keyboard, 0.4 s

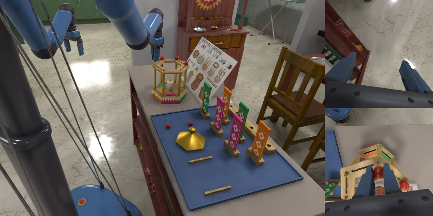R -25 486 1177, 0 100 0, -44 0 90, 22. L -502 491 1260, 0 100 0, -87 0 49, 94. Base. Camera 1535, 2 57 82, 100 -3 0

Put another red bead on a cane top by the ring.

R> a1 f5 w1 x4
